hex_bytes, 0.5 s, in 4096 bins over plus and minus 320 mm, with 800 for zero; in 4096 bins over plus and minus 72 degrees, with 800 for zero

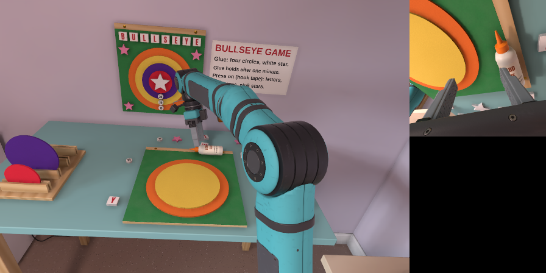R 18 502 800, 24 92 -32, 24 26 94, 68. Camera 600, 4 52 86, 100 -8 0

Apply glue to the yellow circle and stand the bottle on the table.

85687386370571476061F
